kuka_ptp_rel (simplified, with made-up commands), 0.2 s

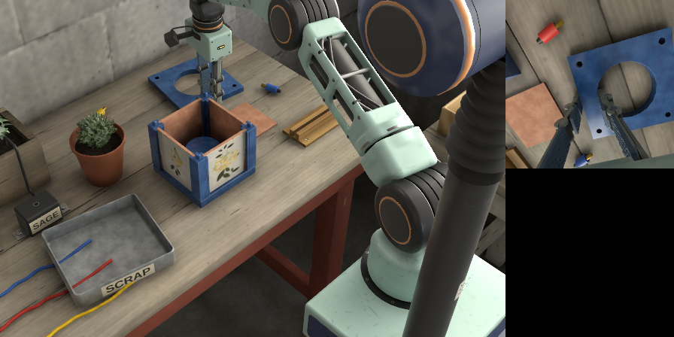R joints 15 65 4 48 -4 67 -94, 689 -164 23, 1 -1 -100, 99 -14 1, 30. Torso joints 364. Base. Camera -294 657 1025, 51 -50 -70, -69 -72 0

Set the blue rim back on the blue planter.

PTP_REL {A1 0.05, A2 -1.88, A3 0.11, A4 0.04, A5 0.00, A6 1.77, A7 0.00}
GRIP(0.4)
